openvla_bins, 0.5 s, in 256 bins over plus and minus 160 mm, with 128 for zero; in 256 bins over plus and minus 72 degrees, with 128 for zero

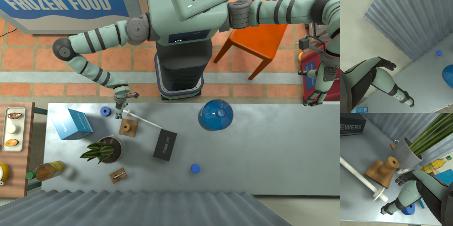R -268 -13 1157, 1 12 99, -41 91 -11, 70, tips 13 -2 105, 18 80 105, 3 81 105. L 422 -78 628, 1 12 99, -14 -98 12, 81, tips 13 10 103, 18 -89 104, 3 -90 105. Base. Camera 1941, -1 -12 -99

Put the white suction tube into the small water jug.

128 127 132 128 128 128 222 128 128 128 128 129 128 128 127 128 128 128 128 128 128 128 255 128 128 128 128 128 128 128 128 128 128 128 128
